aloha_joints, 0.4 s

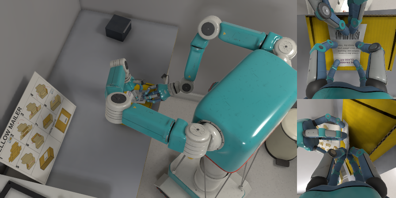R joints 98 4 -128 98 -12 -57 7, 428 126 897, 60 69 -40, -72 25 -65, 3, tips 0 -8 123, 9 0 123, 0 8 124, -8 0 124. L joints 81 37 -92 71 112 -73 26, 485 154 890, -26 -15 -95, -93 30 21, 58, tips 0 37 123, 36 0 123, 0 -34 122, -35 0 122. Torso joints 493. Base. Camera -155 737 2283, 35 -38 -86, -72 -70 2
[1.408, 0.647, -1.614, 1.233, 1.960, -1.268, 0.455, 0.46, 0.000, 0.037, 0.123, 0.036, 0.000, 0.123, 0.000, -0.034, 0.122, -0.035, 0.000, 0.122, 1.708, 0.066, -2.226, 1.702, -0.210, -0.991, 0.127, 0.02, 0.000, -0.008, 0.123, 0.009, 0.000, 0.123, 0.000, 0.008, 0.124, -0.008, 0.000, 0.124, 0.493, 0.000, 0.000, 0.000]

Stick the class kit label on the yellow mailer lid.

[1.397, 0.638, -1.615, 1.217, 1.963, -1.269, 0.442, 0.51, 0.000, 0.037, 0.123, 0.037, 0.000, 0.123, 0.000, -0.041, 0.124, -0.038, 0.000, 0.124, 1.709, 0.067, -2.226, 1.701, -0.211, -0.988, 0.128, 0.17, 0.000, -0.018, 0.123, 0.021, 0.000, 0.123, 0.000, 0.018, 0.123, -0.018, 0.000, 0.123, 0.493, 0.000, 0.000, 0.000]
